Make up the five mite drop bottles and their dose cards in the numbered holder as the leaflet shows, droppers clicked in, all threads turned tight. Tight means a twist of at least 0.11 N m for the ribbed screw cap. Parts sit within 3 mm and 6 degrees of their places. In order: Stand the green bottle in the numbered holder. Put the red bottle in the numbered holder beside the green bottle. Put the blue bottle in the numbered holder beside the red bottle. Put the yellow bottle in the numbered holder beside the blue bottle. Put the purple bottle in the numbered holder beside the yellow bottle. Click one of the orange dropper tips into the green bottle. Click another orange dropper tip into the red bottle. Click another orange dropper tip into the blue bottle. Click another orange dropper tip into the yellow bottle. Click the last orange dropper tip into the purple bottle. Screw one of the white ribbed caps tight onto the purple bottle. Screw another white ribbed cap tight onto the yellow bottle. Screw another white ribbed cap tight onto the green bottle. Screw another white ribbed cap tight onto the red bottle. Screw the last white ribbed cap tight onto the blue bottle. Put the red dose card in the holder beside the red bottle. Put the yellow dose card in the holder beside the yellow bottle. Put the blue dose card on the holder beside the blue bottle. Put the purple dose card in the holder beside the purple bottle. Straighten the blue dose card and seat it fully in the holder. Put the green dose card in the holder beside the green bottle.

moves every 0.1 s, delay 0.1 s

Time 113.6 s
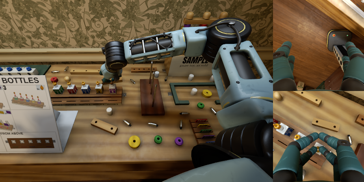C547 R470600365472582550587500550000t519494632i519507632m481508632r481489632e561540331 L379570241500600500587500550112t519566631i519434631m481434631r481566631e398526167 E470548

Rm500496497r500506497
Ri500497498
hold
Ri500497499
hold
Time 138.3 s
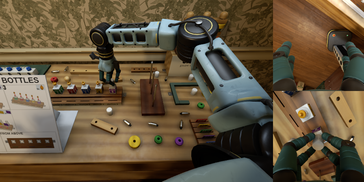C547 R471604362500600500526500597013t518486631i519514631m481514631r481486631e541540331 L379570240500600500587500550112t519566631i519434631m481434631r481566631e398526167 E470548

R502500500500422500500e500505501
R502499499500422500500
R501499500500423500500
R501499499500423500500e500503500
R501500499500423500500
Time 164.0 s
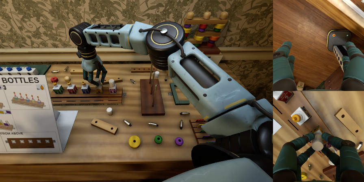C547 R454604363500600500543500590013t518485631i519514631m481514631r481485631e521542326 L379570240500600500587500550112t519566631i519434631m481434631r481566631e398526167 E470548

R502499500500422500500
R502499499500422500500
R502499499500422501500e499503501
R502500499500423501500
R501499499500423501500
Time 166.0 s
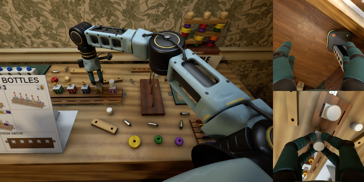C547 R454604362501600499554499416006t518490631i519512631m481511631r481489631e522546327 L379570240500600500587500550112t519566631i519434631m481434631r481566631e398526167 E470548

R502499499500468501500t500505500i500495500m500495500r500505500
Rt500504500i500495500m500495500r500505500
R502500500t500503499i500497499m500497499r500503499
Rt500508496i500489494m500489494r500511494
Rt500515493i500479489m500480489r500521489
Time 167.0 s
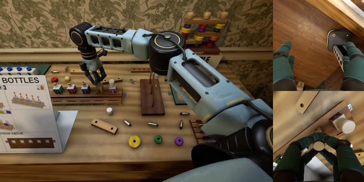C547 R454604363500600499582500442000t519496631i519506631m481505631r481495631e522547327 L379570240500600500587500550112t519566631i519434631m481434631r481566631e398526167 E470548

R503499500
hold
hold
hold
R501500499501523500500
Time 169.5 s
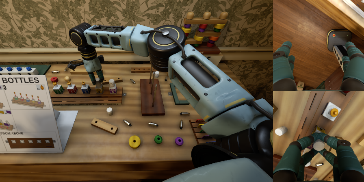C547 R454604363500600500472500596000t519496631i519506631m481505631r481495631e522542326 L379570240500600500587500550112t519566631i519434631m481434631r481566631e398526167 E470548

R502499499501579500500
R502500500500579501500
R502500500500578501500e497495498
R502500500500578501500
R502500499500578500500
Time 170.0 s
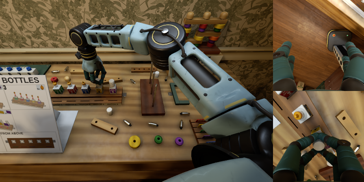C547 R455604362500600500569500572000t519496631i519506631m481505631r481495631e521540325 L379570240500600500587500550112t519566631i519434631m481434631r481566631e398526167 E470548

R501500499500578500500
R501500500500574500500t500514492m500479488r500521488
R502500500500553500500t500508495i500485492m500485492r500514492
R502499500501525500500t500498499i500498498m500499498r500501498
R502499499501487500500t500491500i500507500m500508500r500492500e497499500
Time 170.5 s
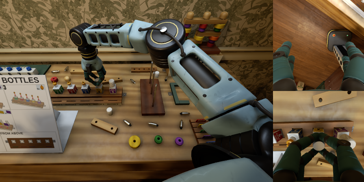C547 R454604363500600500599500488000t519495631i519506630m481506631r481495631e521539325 L379570240500600500587500550112t519566631i519434631m481434631r481566631e398526167 E470548

R502499499500457500500t500491501i500508501m500509501r500491501
R502499499500436500500t500493501i500508501m500507501
R502499499500427500500i500504501e499505502
R502500500500424500500r500498500
R501499500500423500500
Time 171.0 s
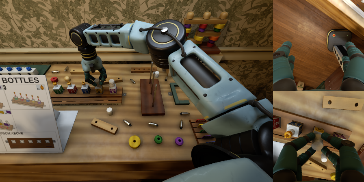C547 R455604362500600500588500548012t519486631i519514631m481514631r481486631e522540325 L379570240500600500587500550112t519566631i519434631m481434631r481566631e398526167 E470548

R501500500500423500500e499505500
R501500499500422500500
R502499499500422500500
R502499499500422500500e500504501
R502499499500423500500
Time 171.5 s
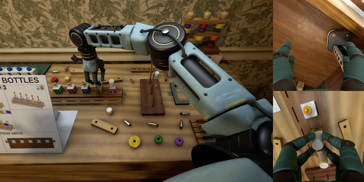C547 R455604362500600500503500600013t519485631i519514631m481514631r481485631e522542326 L379570240500600500587500550112t519566631i519434631m481434631r481566631e398526167 E470548

R501499500500423500500
R501500499500423500500e498503500
R502500500500423500500
R502500499500422499500
R502499500500422499500
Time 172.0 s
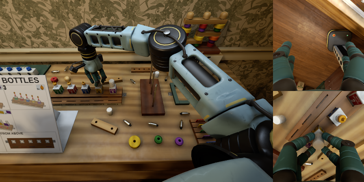C547 R454604362500600501416500554013t519485631i519515631m481514631r481485631e523543326 L379570240500600500587500550112t519566631i519434631m481434631r481566631e398526167 E470548

R502499499500422499500e497505500
R501499500500423500500
R501499499500423500500
R502500499500423500500e497503501
R502500499500423500500
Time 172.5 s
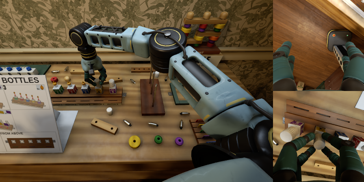C547 R454604362500600501411500454013t519485631i519515631m481514631r481485631e523545327 L379570240500600500587500550112t519566631i519434631m481434631r481566631e398526167 E470548

R502499500500422500500
R501499500500422500500e497502499
R502499500500422499500
R501499499500423500500
R501499499500423500500t500506500i500494500m500494500r500505500
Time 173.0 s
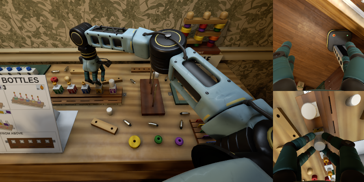C547 R455604363500600500495500400013t519485631i519515631m481514631r481485631e523546327 L379570240500600500587500550112t519566631i519434631m481434631r481566631e398526167 E470548

R501499499500423500500e499501499
R502500499500426500500t500506500i500494500r500505500
R502499499500445500500t500506500i500494500m500494500r500505500
Rt500505500i500495500m500495500r500505500
Rm500499500r500505500
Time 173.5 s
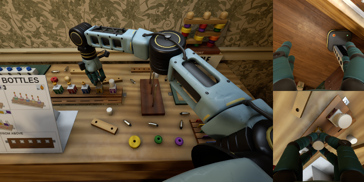C547 R454604362500600500577500436000t519493632i519508632m481507631r481491631e523546327 L379570240500600500587500550112t519566631i519434631m481434631r481566631e398526167 E470548

Rt500504498i500494497m500495498r500505498
Rt500509495i500485492m500487493r500513493
Rt500514493i500479489m500480490r500519490
Rt500516491i500475486m500476486r500522487
Ri500476486m500477487
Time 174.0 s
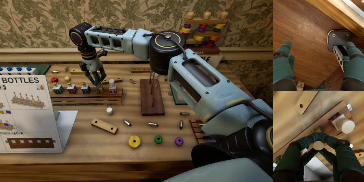C547 R455604362500600500581500441000t519495631i519506631m481505631r481494631e523547327 L379570240500600500587500550112t519566631i519434631m481434631r481566631e398526167 E470548

Rt499515492
R501500500501514500500
R501500500501537501500
R501500500500558501500
R502500500500570501500e497498500
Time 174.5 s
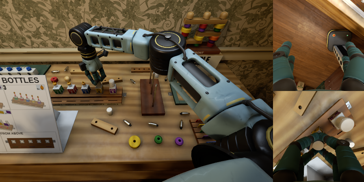C547 R454604362500600501568500426000t519496631i519506631m481505631r481494631e523547327 L379570240500600500587500550112t519566631i519434631m481434631r481566631e398526167 E470548

R502500500500575500500
R502500500500577500500
R501500499500578500500e498498498
R501500499500578501500
R502500499500578501500
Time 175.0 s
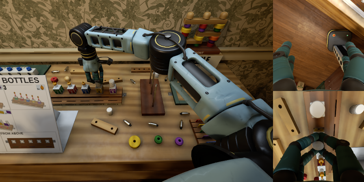C547 R454604363500600501474501403000t519496631i519506631m481505631r481494631e523546327 L379570240500600500587500550112t519566631i519434631m481434631r481566631e398526167 E470548

R502500500500578501500e497497499
R502500500499578501500
R502500500499578501500
R502499500499578500500e497498498
R502500500500578500500
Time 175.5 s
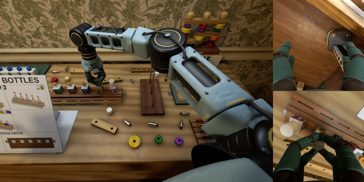C547 R454604363500600500403500474000t519496631i519506631m481505631r481494631e523545327 L379570240500600500587500550112t519566631i519434631m481434631r481566631e398526167 E470548

R501500500500578500500e496495497
R501500499500578500500
R501500499500578501500
R502500500500578501500
R502500500500578500500e499497498
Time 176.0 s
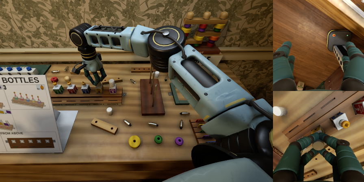C547 R454604363500600500429500570000t519496631i519506631m481505631r481494631e522543326 L379570240500600500587500550112t519566631i519434631m481434631r481566631e398526167 E470548

R502499500500578500500
R502499499500578500500
R502500499500578500500e499495497
R502500499500578501500
R502500499500578500500
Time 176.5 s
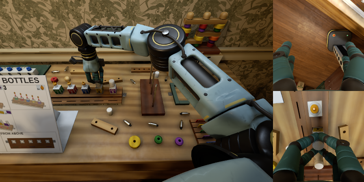C547 R454604363500600500525500597000t519496631i519506631m481505631r481494631e522542326 L379570240500600500587500550112t519566631i519434631m481434631r481566631e398526167 E470548

R501500500500578500500
R501500500500578500500e496497497
R501500500500578500500
R502499499500578500500
R502499499500562500500t500512494i500480489m500482490r500518490e498495497
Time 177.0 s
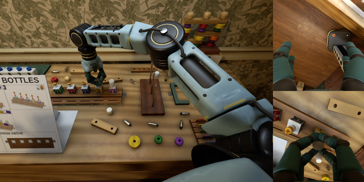C547 R454605363500600500596500527000t519496631i519506631m481505631r481494631e521540325 L379570240500600500587500550112t519566631i519434631m481434631r481566631e398526167 E470548

R502499499500537500500t500501498i500493495m500495496r500505496
R502499500500502500500t500490500i500508499m500509500r500492500
R501500500500469500500t500487500i500512500m500513500r500488501
R501500499501445500500
R502500499501432500500t499493501r500492501e499504502
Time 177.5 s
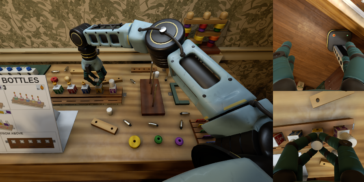C547 R454604363500600500600500504011t519485631i519513631m481513631r481487631e521540325 L379570240500600500587500550112t519566631i519434631m481434631r481566631e398526167 E470548

R502499499500428500500t500498500r500496500
R502499500500426500500r500499500
R502499500500426500500
R502500500500426500500e500503500
R502500499500426500500
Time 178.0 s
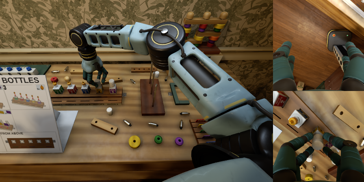C547 R454605363500600501554499584020t519482631i519518631m481518631r481482631e522542326 L379570240500600500587500550112t519566631i519434631m481434631r481566631e398526167 E470548

R501499499500426500500
R501499499500425500500
R501499499500425500500
R502500500500425500500e499503500
R502500500500426500500
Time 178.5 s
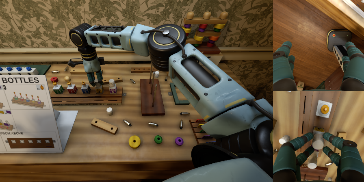C547 R454604363500600501458499591020t519482631i519518631m481518631r481482631e522543326 L379570240500600500587500550112t519566631i519434631m481434631r481566631e398526167 E470548

R502500500500426500500
R501499499501426499500
R502500499505426499500e505501503
R502500498510427499500
R503501498514428501500
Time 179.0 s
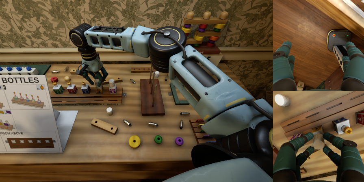C547 R454605363500600503401499514020t519482631i519518631m481518631r481482631e524544327 L379570240500600500587500550112t519566631i519434631m481434631r481566631e398526167 E470548

R503500497516428504500e533492510
R503500498516428508500
R504501499514428511500
R504501499512428513500
R504501500509428515500i500498500m500499500r500502500e542518508
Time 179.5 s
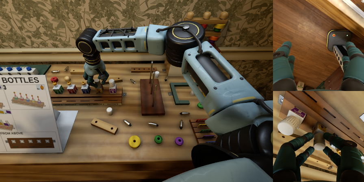C547 R454605363482597516433499426020t519482631i519518631m481518631r481482631e539543331 L379570240500600500587500550112t519566631i519434631m481434631r481566631e398526167 E470548

R503501501506428517500t500504500i500495500m500496500r500505500e532524506
R502501503503429518500i500495500r500505500
R502501503502442516500t500504500i500495500m500496500r500506500
R501501502501462511500t500504500i500495500m500496500r500506500
Rt500504500i500495500m500496500r500505500
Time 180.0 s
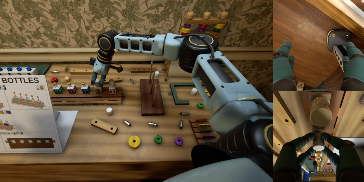C547 R454606362457590492517499401010t519486631i519513631m481514631r481488631e547553333 L379570240500600500587500550112t519566631i519434631m481434631r481566631e398526167 E470548

R501499499500493503500t500504500i500499500m500496500r500506500
Rt500504500m500496500r500500499
Rt499500500m500495500r500500499
Rt500503499i500491497m500494498r500508497
Rt500508496i500482492m500487494r500518492
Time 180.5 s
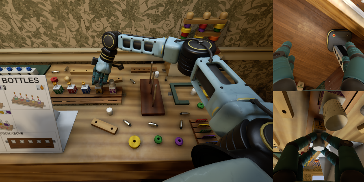C547 R454606363454588488527500404007t519489631i519512632m481510631r481489632e547554333 L379570240500600500587500550112t519566631i519434631m481434631r481566631e398526167 E470548

Rt500514493i500476488m500481489r500525487
R501499499500512500500m500481489
R500499498500530500500i500478488r500520489e513488500
R499499497500547500500r500519489
R499499497500557501500
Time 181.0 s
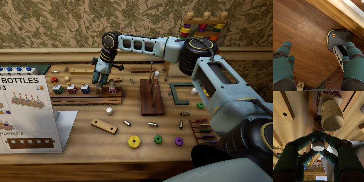C547 R454606363454589495511500401002t520492630i519510631m481505629r481496630e550551333 L379570240500600500587500550112t519566631i519434631m481434631r481566631e397526167 E470548

R499499497500560502500
R498499497500562502500
R498499498501562502500e479480497
R497499499501563502500
R498499499502563502500
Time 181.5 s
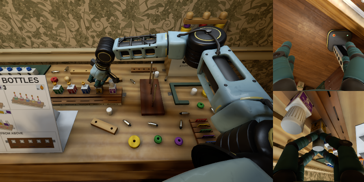C547 R454606362466589529436500423002t520492630i519510631m481505629r481496630e546543332 L379570241500600500587500550112t519566631i519434631m481434631r481566631e397526167 E470548

R498498500502563501500e453489491
R498498501503563501500
R498498502503564501500
R498498502503560500500
R499499503504553500500
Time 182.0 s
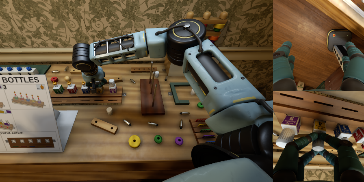C547 R454606362498590544400501495002t520491630i519509631m481505629r481496630e528542329 L379570241500600500587500550112t519566631i519434631m481434631r481566631e398526168 E470548

R500499503504546500500
R502499504504542500500
R503498505505541500500e462509480
R503498505505541499500
R504497505506535498500i500484492r500521487
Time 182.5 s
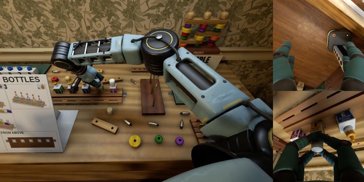C547 R454606362523590536413502550000t520492629i519504628m481505629r481493632e514546323 L379570241500600500587500550112t519566631i519434631m481434631r481566631e398526167 E470548

R505497504506524498500
R506497503
hold
hold
hold
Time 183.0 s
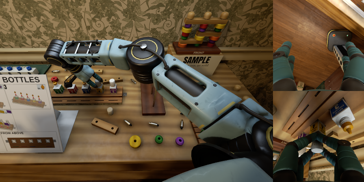C547 R454606362531590531428501569000t519492629i519502626m481507629r481490633e510548319 L380570241500600500587500550112t519566631i519434631m481434631r481566631e399526167 E470548

R506496503i500487494
Rt500505497i500495498m500490494r500516490
Rt500496500i500508502m500503499r500501496
Rt500490501i500517504m500510501r500492498
R506496502t500491502i500519506m500511502r500491499
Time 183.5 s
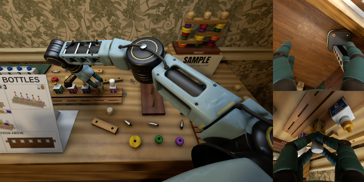C547 R454605362532589532428500570000t519487630i519504626m481514630r481487631e509547319 L380570241500600500587500550112t519566631i519434631m481434631r481566631e398526167 E470548

Ri500521506m500508501r500492499
Ri500512503m500503500r500496500
Ri500503500m500501500
Ri500498500m500499500
hold
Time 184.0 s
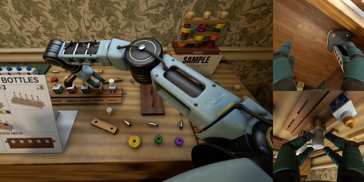C547 R454605363533588534429500571023t519481631i519521631m481520631r481480631e508547318 L379570240500600500587500550112t519566631i519434631m481434631r481566631e398526167 E470548

R502493500i500498500r500501500
R502483500
R508472508498497502500t500499500i500501500m500501500r500499500
R518466523495491504500r500499500
R533466541493485506500
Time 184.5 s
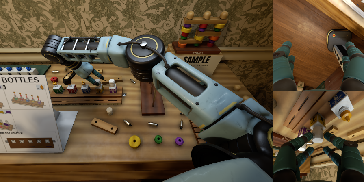C547 R456598365531589533427500569023t519481631i519520631m481520631r481480631e511544320 L379570241500600500587500550112t519566631i519434631m481434631r481566631e398526167 E470548

R547471555491481507500e550482526
R558477562490480507500
R566483562490480507500
R572488557489480506500
R578493551490480506500
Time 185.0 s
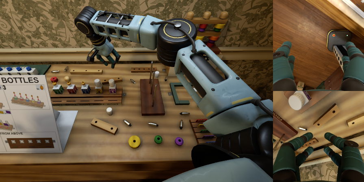C547 R476590387515595527412500547024t519480631i519521631m481520631r481480631e532540329 L379570240500600500587500550112t519566631i519434631m481434631r481566631e398526167 E470548

R583498543489480505500
R587504535489480504500e556507507
R589510526489480503500e555508503
R590517517489480503500e554510501
R587527509489481502500e551515498
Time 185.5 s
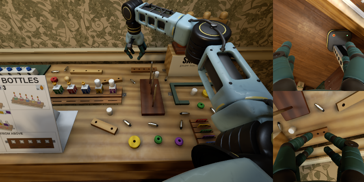C547 R508592400503599514402500522024t519480631i519521631m481520631r481480631e554543332 L379570240500600500587500550112t519566631i519434631m481434631r481566631e398526167 E470548

R582538502489482502500e545517497
R569548498490483501500
R552556496491485500500
R533550496493489500500
R517533497
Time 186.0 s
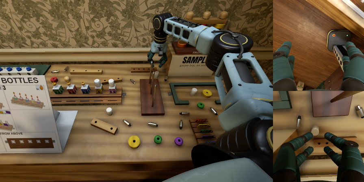C547 R533610400500600501400500500024t519480631i519521631m481520631r481480631e567550330 L379570240500600500587500550112t519566631i519434631m481434631r481566631e397526167 E470548

R507516498
hold
hold
hold
hold
hold
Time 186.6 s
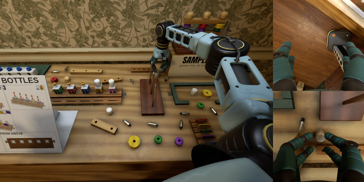C547 R535614400500600500400500498024t519480631i519521631m481520631r481480631e568552330 L379570240500600500587500550112t519566631i519434631m481434631r481566631e397526167 E470548

hold
R499499499
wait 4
R498504499
R497509498501500499500
R497515498
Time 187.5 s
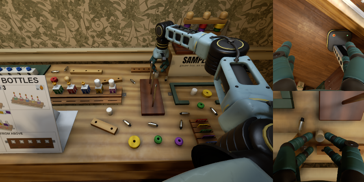C547 R534615400500600500400500498024t519480631i519521631m481520631r481480631e567553331 L379570240500600500587500550112t519566631i519434631m481434631r481566631e397526167 E470548

R498519499
R499519499
R500516499t500506500i500494500m500495500r500504500
R501510499
R501506499t499506500m500495500r500504500
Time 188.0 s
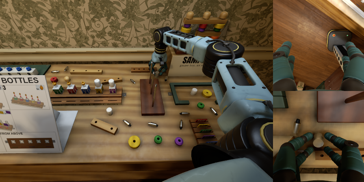C547 R534621400501600500400501498019t519483631i519518631m481518631r481481631e566555331 L379570240500600500587500550112t519566631i519434631m481434631r481566631e397526167 E470548

Rt499506500i500494500m500495500r500504500
Rt500506500i500494500m500495500r500504500
Rt500506500i500494500m500495500r500504500
Rt500506500i500494500m500495500r500504500
Ri500494500m500495500r500504500
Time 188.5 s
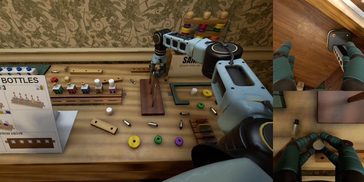C547 R534623400501600500400501498001t519492631i519510631m481511631r481487631e566556331 L379570240500600500587500550112t519566631i519434631m481434631r481566631e397526167 E470548

Ri500495500m500495500r500504500
R500497499500498500500m500495500r500504500
R495483500500489500500r500505500
R486467501500476500500t500504498i500494497m500497498r500503499
R470453503500459501500t500507497i500490495m500493496r500507497
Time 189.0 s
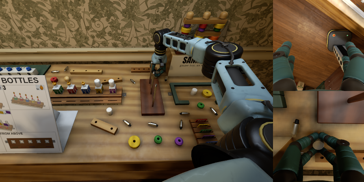C547 R533620400501600500400501492000t518494632i519507632m481507632r481491631e565554331 L379570240500600500587500550112t519566631i519434631m481434631r481566631e397526167 E470548

R455446502500445500500i500489495m500492496e461480506
R444445499500436500500i500489495m500492496r500507496e453479504
R440447493500433500500t500507497r500507497e451477502
R443450484500431500500
R448453475500431500500
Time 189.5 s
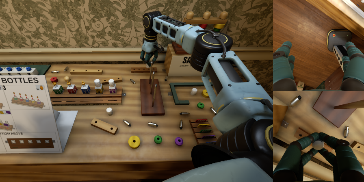C547 R515601400500600500432500427000t519495632i519506632m481505630r481493630e551546332 L379570240500600500587500550112t519566631i519434631m481434631r481566631e398526167 E470548

R456456464500430500500
R464460456500430500500
R472465448500431501500e520486497
R480471443500431501500e525487497
R488480442499431500500e526492497
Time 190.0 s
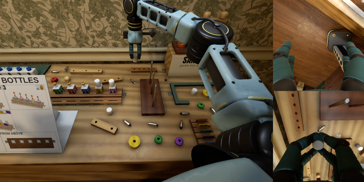C547 R499585386500600501519501402000t519495632i519506632m481505630r481493630e554540331 L379570240500600500587500550112t519566631i519434631m481434631r481566631e398526167 E470548

R494489447499434500500e524496497
R498496462499451500500
R500499478
hold
R501501496499496500500t500506497i500490496m500494498r500505498
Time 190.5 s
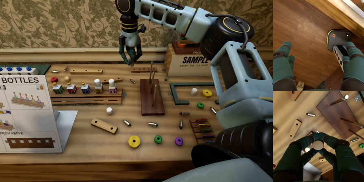C547 R496581370500600501577501437000t519495632i519506632m481505630r481493630e561539331 L379570241500600500587500550112t519566631i519434631m481434631r481566631e397526167 E470548

Rt500505497i500492496m500495498r500504498
hold
R501499499499500500500t500505498 B501501501
B505508506
B513520515
